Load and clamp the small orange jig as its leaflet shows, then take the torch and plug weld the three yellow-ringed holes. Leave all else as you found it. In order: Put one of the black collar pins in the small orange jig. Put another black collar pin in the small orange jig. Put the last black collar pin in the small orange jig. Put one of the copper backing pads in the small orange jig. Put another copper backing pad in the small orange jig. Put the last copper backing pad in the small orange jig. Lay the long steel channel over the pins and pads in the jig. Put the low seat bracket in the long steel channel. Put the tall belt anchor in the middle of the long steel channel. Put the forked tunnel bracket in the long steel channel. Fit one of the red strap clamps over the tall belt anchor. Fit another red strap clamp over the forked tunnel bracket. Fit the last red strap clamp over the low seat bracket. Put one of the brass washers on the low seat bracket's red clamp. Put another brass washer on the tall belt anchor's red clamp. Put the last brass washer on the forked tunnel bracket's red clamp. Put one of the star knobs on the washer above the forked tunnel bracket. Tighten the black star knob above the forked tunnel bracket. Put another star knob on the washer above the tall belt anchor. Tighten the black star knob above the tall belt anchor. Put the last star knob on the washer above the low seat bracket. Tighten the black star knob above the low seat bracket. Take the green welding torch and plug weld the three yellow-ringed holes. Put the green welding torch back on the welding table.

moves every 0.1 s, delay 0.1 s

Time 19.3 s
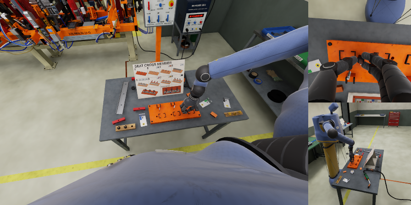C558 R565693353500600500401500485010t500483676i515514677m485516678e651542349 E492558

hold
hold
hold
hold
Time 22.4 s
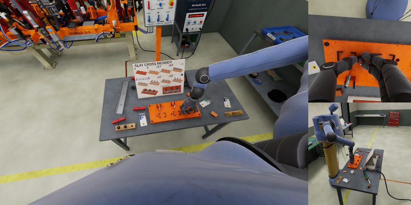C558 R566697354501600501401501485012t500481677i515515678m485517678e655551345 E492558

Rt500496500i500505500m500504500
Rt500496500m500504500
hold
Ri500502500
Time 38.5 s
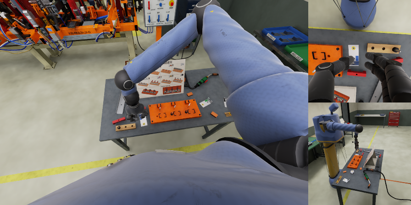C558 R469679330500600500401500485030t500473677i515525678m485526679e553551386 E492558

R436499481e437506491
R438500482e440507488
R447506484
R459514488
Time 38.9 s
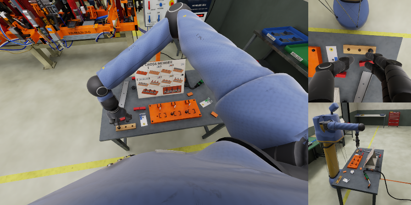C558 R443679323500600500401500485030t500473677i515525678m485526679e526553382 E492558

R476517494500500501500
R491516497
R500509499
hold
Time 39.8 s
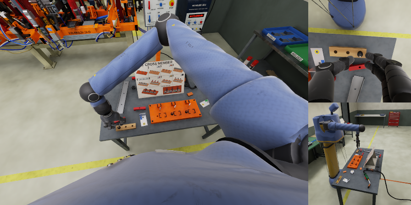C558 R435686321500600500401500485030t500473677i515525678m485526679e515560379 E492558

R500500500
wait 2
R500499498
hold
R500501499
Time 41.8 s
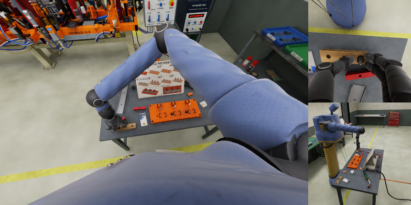C558 R435699321500600500401500485030t500473677i515525678m485526678e514568378 E492558

hold
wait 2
Rt500505500i500495500m500494500
hold
Rt500505500m500494500
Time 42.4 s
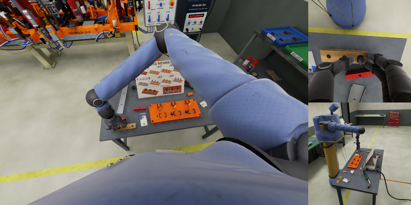C558 R435698321500600500401500485029t500474677i515525678m485525678e514568378 E492558

Rt500505500i500495500m500494500
Rt500505500i500495500m500494500
Rt500505500i500495500m500494500
Rt500502500i500495500m500494499
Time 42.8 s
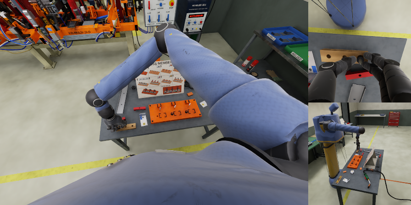C558 R435698321500600500401500485015t500480677i515519678m485518679e514568378 E492558

Rt500500499i500495500m500499499
Ri500495500
Rt500503499i500499500m500497499
Rt500507499i500499499m500495499
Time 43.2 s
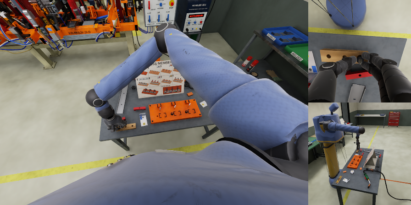C558 R435698321500600500401500485013t500480677i515514678m485516678e515568378 E492558

R500500499t500508498i500498498m500493498
Ri500497498m500494498
hold
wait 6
R499494499
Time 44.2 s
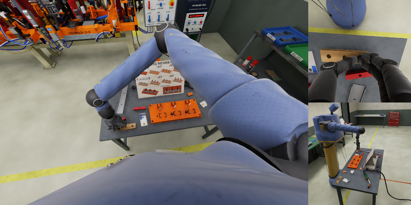C558 R435698321500600500401500485010t500482677i515514678m485516679e515568378 E492558

R499488499
R500483499
R502480499
R513477503i500496499m500493498
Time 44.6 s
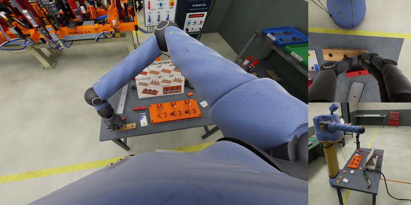C558 R435694321500600500401500485010t500482677i515514678m485516679e515566378 E492558

R527476508t500507497e528479510
R545484514t500508497i500495498m500492497e546483513
R558494518e561489514
R565500520e569493512
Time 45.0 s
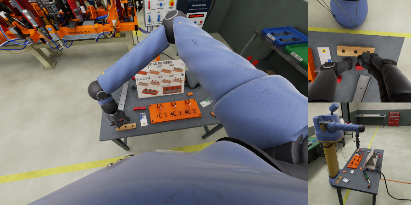C558 R446686324499600501401499485010t500482676i515514678m485515679e526558382 E492558

R565500521e571494508
R565500520e575494505
R564500520e576493501
R564500520e575491496
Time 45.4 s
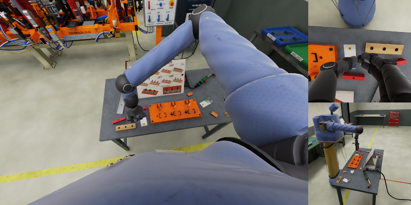C558 R473686333499600500401499485009t500482677i515514677m485515678e555555386 E492558

R563500520
R557502518
R548505514499500499500
R529510508
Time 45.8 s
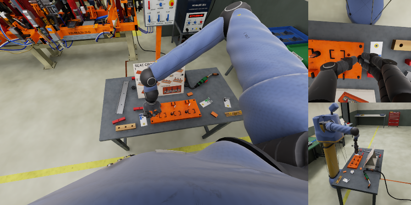C558 R499687342499600500401499485009t500482677i515514677m485515678e586553383 E492558

R511513503e512506496
R501510500e502506499
R498502500501500499500
hold
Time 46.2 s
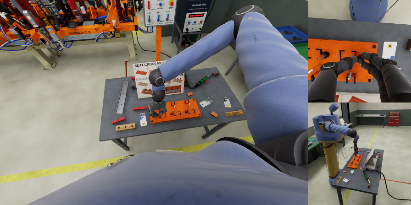C558 R507692344500600499401500485009t500482677i515514677m485515678e594555381 E492558

hold
hold
hold
hold
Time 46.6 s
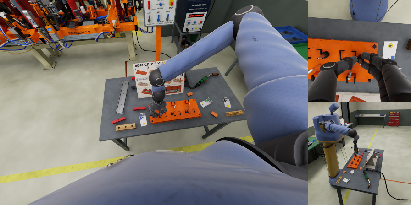C558 R507692344500600500401500485009t500482677i515514677m485515678e594555381 E492558

hold
R499499499
hold
R500502499
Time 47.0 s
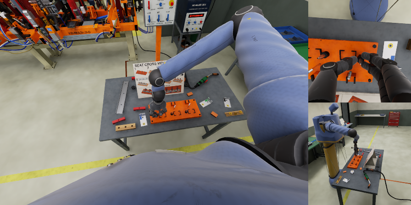C558 R507692344500600500401500485009t500482677i515514677m485515678e594555381 E492558

R499504500501500500500
R499504500
R499503499
R499503498
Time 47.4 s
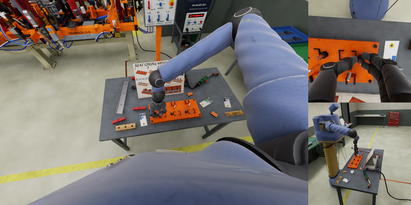C558 R507694345500600501401500485009t500482677i515514677m485515678e594556381 E492558

R499503498
hold
hold
hold
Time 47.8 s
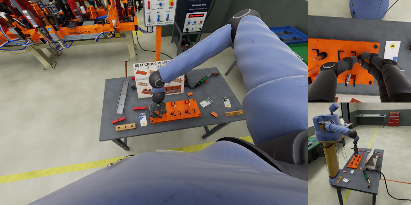C558 R507695344500600501401500485009t500482677i515514677m485515678e594557381 E492558

hold
R500502499
R500505499
R499504499
hold
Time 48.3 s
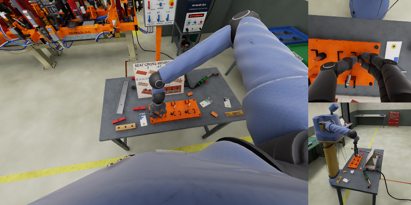C558 R507697344500600501401500485009t500482677i515514677m485515678e594559381 E492558

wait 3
Rt500506498i500497499m500494498
Rt500502499i500499499m500498499
Rt500499500i500501500m500501500
Rt500498500i500502500m500502500
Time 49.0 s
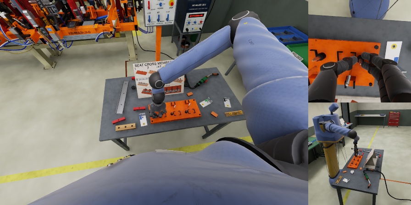C558 R507697344500600501401500485010t500482677i515514677m485515678e594559381 E492558

Rt500497500i500503500m500503500
Rt500496500i500505500m500504500
Rt500495500i500507501m500507500
Rt500497500m500505500
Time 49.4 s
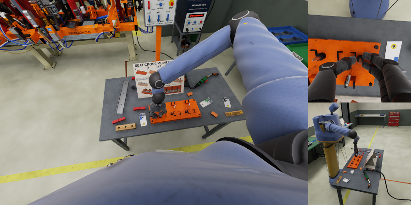C558 R507697344500600501401500485016t500479677i515517677m485518678e594559381 E492558

hold
Ri500501500
hold
hold
R500488499t500492500i500508500m500507500
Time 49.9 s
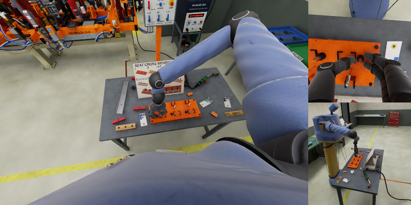C558 R507697344500600501401500485024t500476677i515522678m485523679e594559381 E492558

R502476499t500490500i500510500m500510500e505480499
R513469499500498499500
R528470499500495499500i500505500
R545479501500493500500
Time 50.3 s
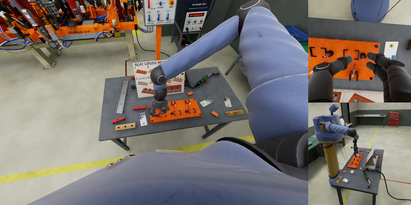C558 R511685344501600501401501483042t500467677i515531678m485532679e596550380 E492558

R558492501500491500500e569490473
R564499501500490500500e574493466
R563499502500490500500e574494460
R561500501499490499500e571497455
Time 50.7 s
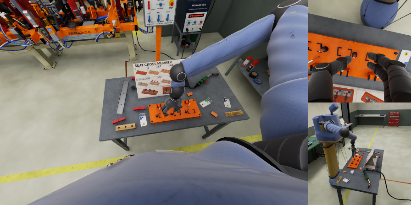C558 R535684346500600501405500470044t500466677i515532678m485533679e622546370 E492558

R559498501500491499500e568496451
R558498501500491499500e565496446
R560497502500491499500e563496442
R560500501500491499500e559500438
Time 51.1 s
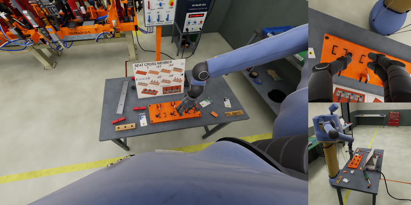C558 R560683347500600501410500457044t500466677i515532678m485533679e650542350 E492558

R560497502500491500500e554499436
R560500501500490500500e550503432
R561498502500490499500e545505431
R562498502500490499500e539508430
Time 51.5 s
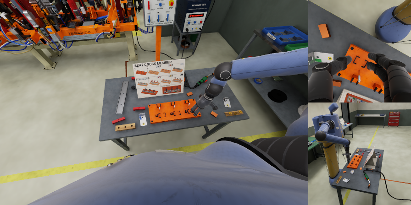C558 R586684348499600500417499445044t500466677i515532678m485533679e673544323 E492558

R563498501500490499500e534508431
R561500502501491499500
R559501502501491499500
R546511501500493499500
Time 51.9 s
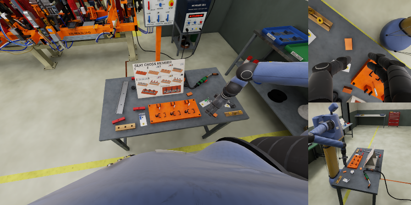C558 R612684349499600500425499434044t500466677i515532678m485533679e688548295 E492558

R530522501500495499500
R513525501
R504520500
R499510499
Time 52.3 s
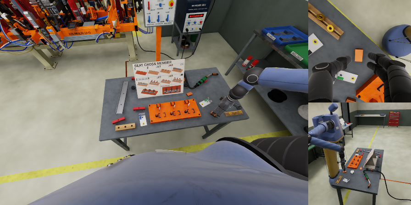C558 R624693350500600499429499429044t500466677i515532678m485533679e690551286 E492558

hold
R499499498501500500500
hold
hold
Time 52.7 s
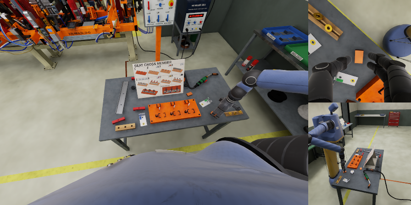C558 R624695350500600500429500429044t500466677i515532678m485533679e690551287 E492558

hold
hold
hold
R498497499
hold
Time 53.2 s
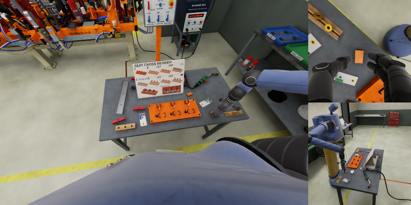C558 R624695350500600500429500429044t500466677i515532678m485533679e690551287 E492558

hold
hold
R500506499e499505500
R501513498e499507501
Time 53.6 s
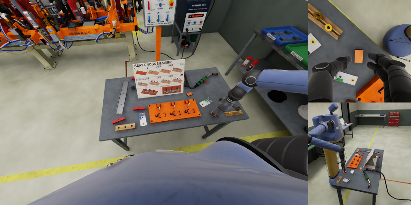C558 R623695350500600500429500429044t500466677i515532678m485533679e690551287 E492558

R501516498e499508502
R500515499e498507504
R499513499e499508502
R499509499e499505502
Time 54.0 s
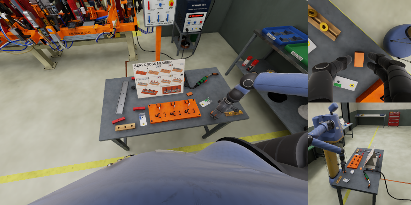C558 R624701349500600500429500429044t500466677i515532678m485533679e690554289 E492558

R499504498
hold
hold
R499499499
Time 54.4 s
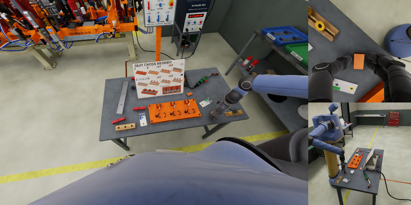C558 R624704350500600500429500429044t500466677i515532678m485533678e689555290 E492558

R499497499
hold
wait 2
Rt500505500i500495500m500494500
hold
